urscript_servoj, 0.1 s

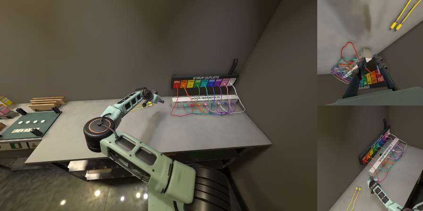R joints -66 82 -77 93 60 35 32, 678 63 161, 52 -48 -71, 69 73 1, 30. Torso joints 416. Base. Head -4 44. Camera 2 129 756, 72 -5 -69, -7 -100 0
servoj([-1.1457, 1.4279, -1.3420, 1.6174, 1.0549, 0.6072, 0.5529])
rq_move(200)
set_torso([0.416])
set_base([0.000, 0.000, 0.0000])
set_head([-0.0690, 0.7671])

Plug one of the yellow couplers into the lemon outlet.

servoj([-1.0967, 1.5112, -1.3619, 1.4434, 1.0186, 0.6792, 0.6879])
set_head([-0.0661, 0.7694])
